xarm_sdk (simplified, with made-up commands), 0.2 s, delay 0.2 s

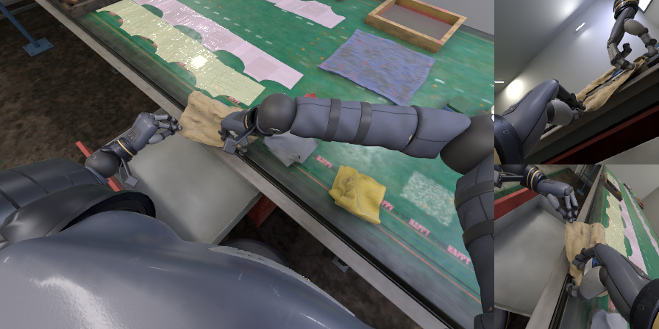R 388 175 871, -5 2 -100, 41 91 0, 42, tips 15 18 124, 23 75 126, 7 75 125, -10 40 66, -22 39 60. L 392 375 854, 77 -33 -54, -50 21 -84, 0, tips 15 -39 125, 25 -47 125, 5 -48 126, -10 -43 56, -22 -41 51. Base. Head 22 62. Camera 110 25 1347, 43 18 -88, 38 -93 0
right.set_servo_cartesian([387.8, 174.6, 870.6, 179.9, -2.9, 155.6])
right.set_gripper_position(372)
right.move_thumb(15.0, 18.2, 124.0)
right.move_index(23.3, 75.0, 125.6)
right.move_middle(6.5, 75.3, 125.2)
right.move_ring(-9.8, 40.4, 66.1)
right.move_little(-21.7, 39.0, 59.6)
left.set_servo_cartesian([392.4, 375.3, 853.6, -122.9, -0.1, -113.3])
left.set_gripper_position(0)
left.move_thumb(15.3, -39.0, 125.2)
left.move_index(25.4, -47.4, 124.8)
left.move_middle(5.2, -48.4, 126.0)
left.move_ring(-9.7, -43.1, 55.8)
left.move_little(-21.7, -41.5, 51.1)
base.move(0.0, 0.0, 0.0)
head.move(22.1, 62.0)

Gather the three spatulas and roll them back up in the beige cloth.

right.set_servo_cartesian([387.9, 173.8, 871.2, 179.9, -3.0, 155.5])
right.set_gripper_position(294)
right.move_thumb(15.0, 22.2, 124.0)
right.move_index(23.3, 70.0, 125.6)
right.move_middle(6.5, 70.3, 125.2)
right.move_ring(-9.8, 40.5, 65.4)
right.move_little(-21.6, 38.9, 59.5)
left.set_servo_cartesian([392.4, 375.2, 853.7, -122.9, -0.1, -113.3])
left.move_thumb(17.4, -62.9, 115.3)
left.move_index(20.4, -37.3, 120.5)
left.move_middle(5.0, -37.2, 119.4)
left.move_ring(-10.2, -42.7, 55.8)
left.move_little(-21.1, -40.7, 51.4)
